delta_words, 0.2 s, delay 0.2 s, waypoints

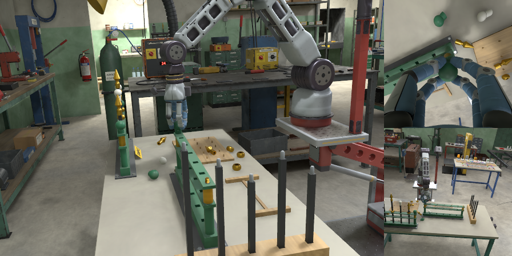R -66 308 1177, 1 100 0, 21 0 98, 6, tips 20 -10 145, 18 12 145, -18 12 145, -18 -11 145. Base. Camera 505, -1 26 96, 100 5 0

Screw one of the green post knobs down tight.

R right 0 cw 6 close 6t498519490i500473485m500471484r500529483 B500500500
